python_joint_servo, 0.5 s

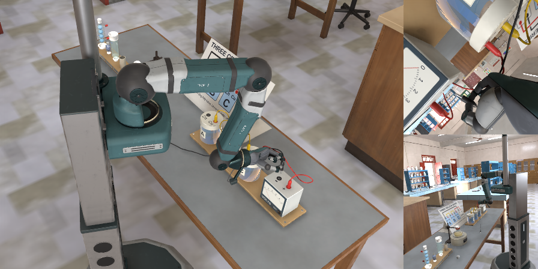R joints 1 84 114 -103 -91, 556 -40 186, 79 -61 -6, 61 79 -6, 0, tips 18 35 106, 19 55 108, 7 45 62. Torso joints 888. Base. Camera -8 -966 1293, 19 70 -69, 97 -22 5
arm.servo_j([0.013, 1.464, 1.997, -1.803, -1.583])
arm.gripper.move(0.000)
arm.move_thumb(0.018, 0.035, 0.106)
arm.move_index(0.019, 0.055, 0.108)
arm.move_middle(0.007, 0.045, 0.062)
torso.move(0.888)
base.move(0.000, 0.000, 0.000)

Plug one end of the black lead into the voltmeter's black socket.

arm.servo_j([0.010, 1.523, 1.934, -1.828, -1.579])
arm.move_thumb(0.019, 0.049, 0.099)
arm.move_index(0.021, 0.042, 0.100)
